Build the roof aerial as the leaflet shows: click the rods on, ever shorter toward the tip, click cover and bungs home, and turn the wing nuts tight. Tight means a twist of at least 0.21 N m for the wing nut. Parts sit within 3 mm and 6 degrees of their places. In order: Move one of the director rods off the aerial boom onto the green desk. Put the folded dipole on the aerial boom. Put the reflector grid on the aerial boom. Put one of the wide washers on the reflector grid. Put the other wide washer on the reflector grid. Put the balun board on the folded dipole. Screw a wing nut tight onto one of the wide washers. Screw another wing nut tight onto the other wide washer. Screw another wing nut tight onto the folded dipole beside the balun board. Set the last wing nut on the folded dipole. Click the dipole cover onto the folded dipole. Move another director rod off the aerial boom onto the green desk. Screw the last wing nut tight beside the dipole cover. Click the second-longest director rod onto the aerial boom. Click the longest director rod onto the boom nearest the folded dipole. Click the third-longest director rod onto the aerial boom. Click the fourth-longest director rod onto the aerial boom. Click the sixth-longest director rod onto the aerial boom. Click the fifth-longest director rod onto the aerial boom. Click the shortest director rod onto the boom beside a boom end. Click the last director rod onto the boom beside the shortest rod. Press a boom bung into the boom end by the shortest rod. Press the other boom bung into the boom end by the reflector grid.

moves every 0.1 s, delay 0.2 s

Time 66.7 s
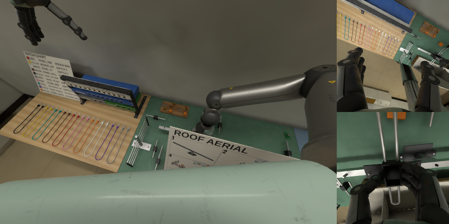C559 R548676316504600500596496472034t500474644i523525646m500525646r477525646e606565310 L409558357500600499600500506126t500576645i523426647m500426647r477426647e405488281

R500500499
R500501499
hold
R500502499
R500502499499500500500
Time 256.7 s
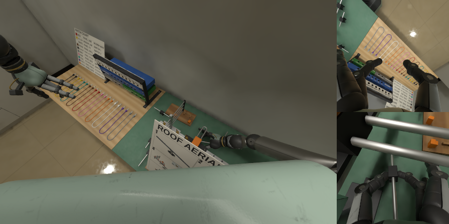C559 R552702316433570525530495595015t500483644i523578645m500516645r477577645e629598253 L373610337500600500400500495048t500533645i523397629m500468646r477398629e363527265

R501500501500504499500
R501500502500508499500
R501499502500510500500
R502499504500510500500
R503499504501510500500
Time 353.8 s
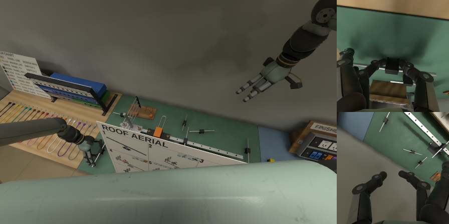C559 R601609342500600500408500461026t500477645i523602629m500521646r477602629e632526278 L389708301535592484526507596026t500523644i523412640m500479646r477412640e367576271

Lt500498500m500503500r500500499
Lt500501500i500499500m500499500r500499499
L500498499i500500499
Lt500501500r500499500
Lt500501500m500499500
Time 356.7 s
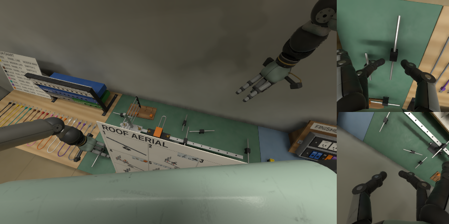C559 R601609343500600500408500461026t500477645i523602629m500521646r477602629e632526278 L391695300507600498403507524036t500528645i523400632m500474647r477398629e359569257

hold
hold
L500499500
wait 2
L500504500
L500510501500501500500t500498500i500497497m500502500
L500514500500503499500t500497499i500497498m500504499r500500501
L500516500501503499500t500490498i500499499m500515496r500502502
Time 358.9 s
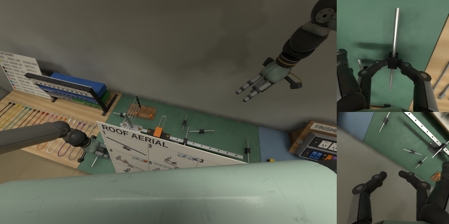C559 R601609342500600500408500461026t500477645i523602629m500521646r477602629e632526278 L392703301508600498404508528015t500517644i523402633m500484646r477403633e361573260

L501450499i500507504r500507504
L502441499t500468481i500507504r500506504
L503437500i500507504r500507504
L505436502i500507504r500507504
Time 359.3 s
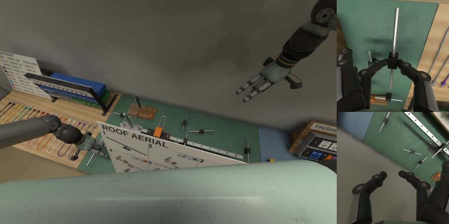C559 R601609342500600500408500461026t500477645i523602629m500521646r477602629e632526278 L392687301508600499404508528015t500517644i523410639m500484646r477410639e357565253

L509436504i500507504m500547465r500504502
L513438506m500548464r500503501
L518440510r500503501e500487510
L524444514e503487522
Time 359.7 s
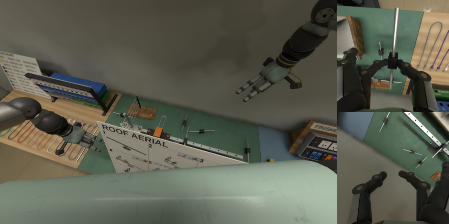C559 R601609343500600500408500461026t500477645i523602629m500521646r477602629e632526278 L394660302507600499404507529015t500516644i523418643m500484646r477418643e354557245

L533451519i500501500r500503501e507486534
L540461523e512479545
L547473526e518472554
L551483530e528467560
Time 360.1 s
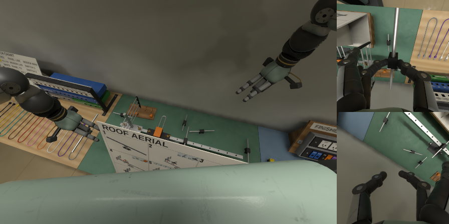C559 R601609343500600500408500461026t500477645i523602629m500521646r477602629e632526278 L404636308508600499404507529015t500517644i523421645m500484646r477421644e355551252

L554493530e536464561
L555499528500499500500e540472557
L557503524e543486553
L560506519
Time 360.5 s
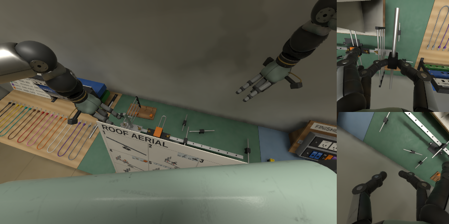C559 R601609343500600500408500461026t500477645i523602629m500521646r477602629e632526278 L425628320507600498404507529015t500517644i523421645m500484646r477422645e366537276

L562507513
L562507506
L562507499501500500500e549504535
L561508492e552506531
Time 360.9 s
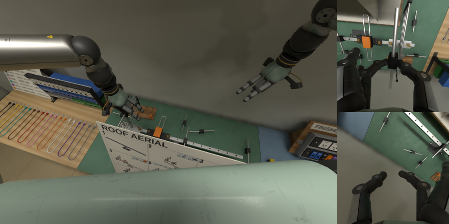C559 R601609342500600500408500461026t500477645i523602629m500521646r477602629e632526277 L451631329507600498404507528015t500517644i523421645m500484646r477422645e385534297

L560509485e550508526
L558511479e549511522
L556514476e551512518
L553519475
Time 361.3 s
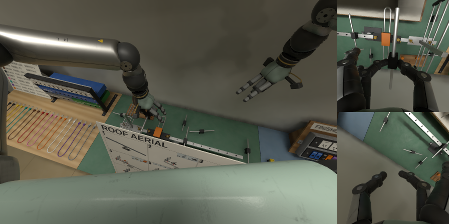C559 R601609342500600500408500461026t500477645i523602629m500521646r477602629e632526277 L478635326506600498404506528015t500517644i523421645m500484646r477422645e407536311

L550528476
L544536479
L533546483
L522551489
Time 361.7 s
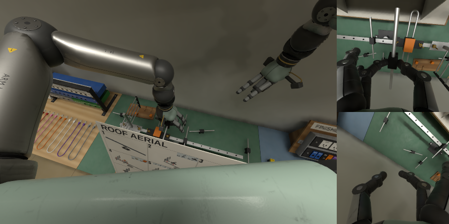C559 R601608342500600500408500461026t500477645i523602629m500521646r477602629e631526278 L502643316506600498404507527015t500517644i523421645m500484646r477422645e429543318

L509549494
L501542497
L498530498500500500500
L498520499
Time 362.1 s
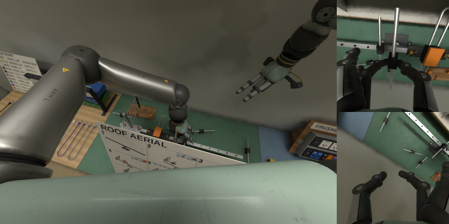C559 R600609342500600500408500461026t500477645i523602629m500521646r477602629e631526278 L513664311506600498404507527015t500517644i523421645m500484646r477422645e442559318

L499510499
hold
hold
hold
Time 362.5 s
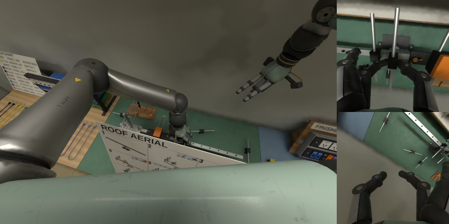C559 R600608342500600500408500461026t500477645i523602629m500521646r477602629e631526278 L513674311506600497404507527015t500517644i523421645m500484646r477422645e444566317

hold
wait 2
L498498498
hold
L499499499
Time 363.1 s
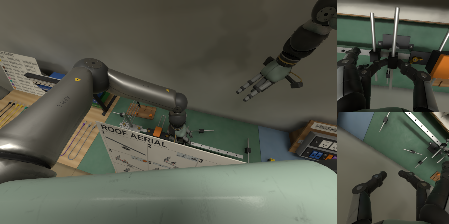C559 R600608342500600500408500461026t500477645i523602629m500521646r477602629e631526278 L513674311506600498404507527015t500517644i523421645m500484646r477422645e444566317

hold
hold
L499502499500500499500
L499504499500500498500
L499505499
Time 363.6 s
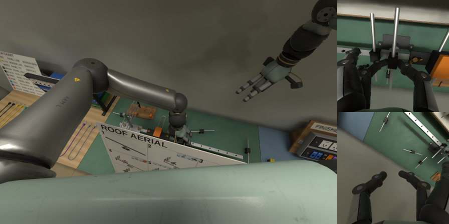C559 R600608342500600500408500461026t500477645i523602629m500521646r477602629e631526278 L513674311506600498404507527015t500517644i523421645m500484646r477422645e443566317

L499504499
L499504499
L499504499
L499505499
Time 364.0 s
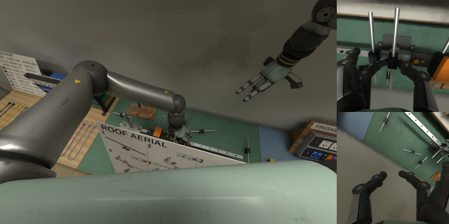C559 R600608342500600500408500461026t500477645i523602629m500521646r477602629e631526278 L513676311508600497404508527015t500517644i523421645m500484646r477422645e443567317

L499505499
L499506499
L499507499
L499510499
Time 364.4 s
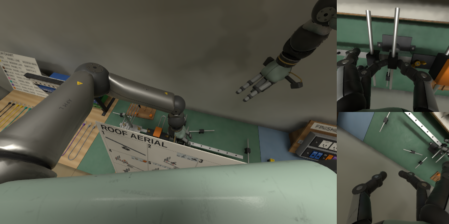C559 R600608342500600500408500461026t500477645i523602629m500521646r477602629e631526278 L513678311508600497404508527014t500516644i523421645m500484646r477422645e443569317

L499512499
L499511499
L499510499i500501500m500548466
L499506499
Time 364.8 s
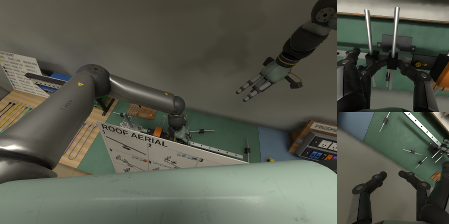C559 R601608343500600500408500461026t500477645i523602629m500521646r477602629e632526279 L513679312508600498404509527014t500516643i523421645m500484645r477422645e443570317

L499502499
L499499499
L499497499
hold
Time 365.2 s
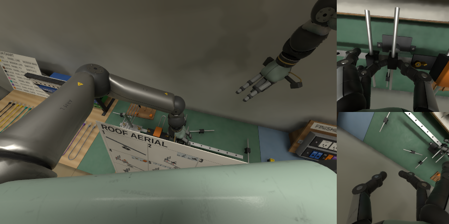C559 R601609343500600500408500461026t500477645i523602629m500521646r477602629e631526278 L513679311508600497404508527014t500516643i523423645m500484646r477422645e443569317

hold
hold
hold
Lt500475487m500539476
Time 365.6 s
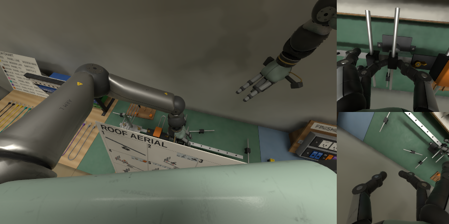C559 R600608342500600500408500461026t500477645i523602629m500521646r477602629e631526278 L513679311508600497404508527014t500516643i523423645m500484646r477422645e443569316

L499499499t500491497m500515495
Lt500501500m500500501
Lm500499500
Lt500500499
R498500499t500498500m500503500 L499499499t500500499m500500499
R496505498t500495500m500505500 L499493499t500502499i500498499m500499499r500498499
R492511497500499500500 L496486500t500502500
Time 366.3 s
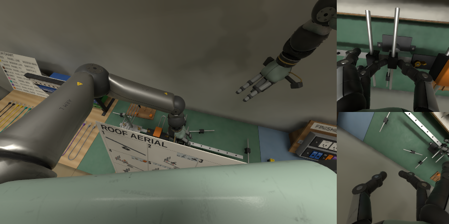C559 R600608342500600500408500461026t500477645i523602629m500521646r477602629e631526278 L513679311508600498404508527020t500519644i523423645m500482647r477422645e443569316

R487519496500497500500 L488481504
R483526496500493500500 L478478509i500496498m500499500r500496498
R479534496500488501500e495506514 L468476514t500501501i500489494m500498501r500487493e470478503
R476540495500482501500 L460475519t500502502i500487492r500483490e464476500
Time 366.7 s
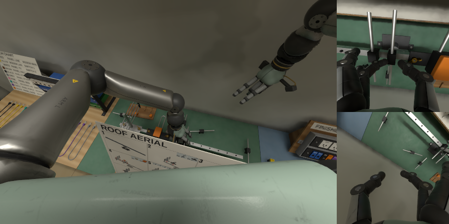C559 R597614342500600500409500459035t500473645i523602629m500525646r477602629e631527279 L510674312508600498404508527022t500520643i523421644m500481646r477421644e439566317

R474545495500477501500e492517520 L456476520500500501500t500502501i500484490r500484490e462476497
R472549494500474502500e492528522 L456476520i500489493r500489492e463478496
R471551493499472502500e491533523 L456475520500500501500r500493494e463478494
R471551494499472502500e485529526 L456476520500500501500i500494496e465479490
